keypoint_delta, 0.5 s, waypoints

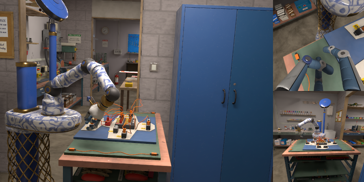R -262 424 1434, -59 75 29, 74 37 56, 33, tips 0 28 103, 20 11 147, -20 11 147. Base. Camera 555, 1 15 99, 100 -4 0

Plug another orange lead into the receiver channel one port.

R511544439473466476461497427t500500500i499500499m500500499 B500500500
